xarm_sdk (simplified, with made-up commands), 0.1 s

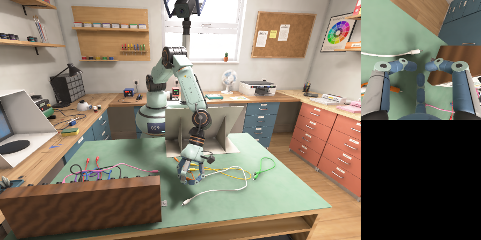R 667 102 886, 44 -32 -84, -11 -95 31, 20, tips 0 -18 133, 16 9 132, -16 9 133. Base. Camera 1138 15 1339, -92 13 -38, 13 99 1
arm.set_servo_cartesian([667.1, 102.0, 886.1, 159.9, -26.8, 2.8])
arm.set_gripper_position(118)
arm.move_thumb(0.0, -17.6, 133.0)
arm.move_index(15.7, 8.9, 132.4)
arm.move_middle(-15.9, 8.6, 132.6)
base.move(0.0, 0.0, 0.0)

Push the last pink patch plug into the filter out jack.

arm.set_servo_cartesian([655.3, 77.2, 917.9, 157.7, -16.0, 17.1])
arm.set_gripper_position(119)
arm.move_thumb(0.0, -17.9, 132.3)
arm.move_index(15.9, 9.6, 132.3)
arm.move_middle(-15.8, 8.4, 132.7)
